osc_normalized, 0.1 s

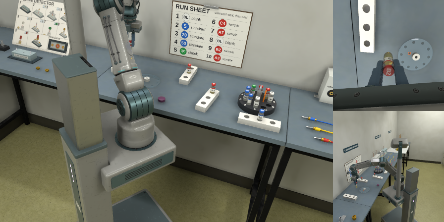R 318 509 1027, 0 1 -100, 70 -72 -1, 20. Base. Camera -390 -805 1651, 49 66 -57, 82 -57 5

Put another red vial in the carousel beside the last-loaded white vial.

[0.097, -0.150, 0.002, 0.000, 0.000, 0.000, 1.00, 0.000, 0.000, 0.000]
